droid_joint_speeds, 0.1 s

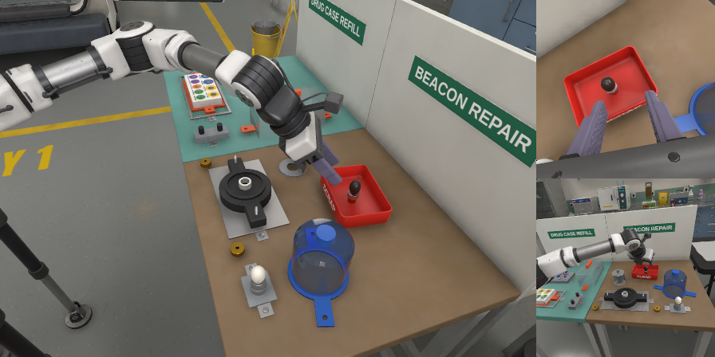R joints -15 97 84 91 112 68 -49, 827 -361 902, 54 -34 -77, -54 -84 -1, 45. Torso joints 507. Camera 481 -725 1322, 36 64 -68, 88 -48 1

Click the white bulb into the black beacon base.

[-0.06, 0.05, -0.08, 0.62, -0.01, 0.09, -0.23, 0.59, 0.000]
